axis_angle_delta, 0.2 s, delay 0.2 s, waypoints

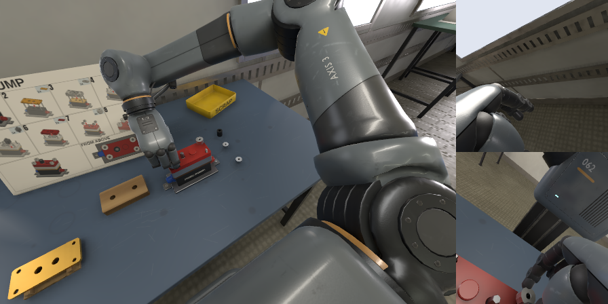R 429 -58 941, 0 0 -100, -100 6 0, 5, tips 14 31 123, 25 61 124, 6 44 68, -13 40 60. L 313 566 1011, 0 1 -100, -70 -71 -1, 96, tips 17 13 122, 29 -106 123, 6 -107 125, -18 -107 121. Base. Camera 118 -41 1285, 57 -35 -74, -52 -85 0

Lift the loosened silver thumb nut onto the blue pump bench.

right position: -0.3 -0.2 0.0; rotation: -0.01 -0.01 1.00 55.0; gripper: 0.0; thumb: 0.6 2.1 -0.7; index: -0.2 -2.0 -0.9; middle: 0.0 0.0 -0.4; ring: 0.0 0.1 -0.3
left position: 0.0 0.0 0.0; rotation: 0.26 0.94 -0.23 0.1
base: 0.0 0.0 0.0
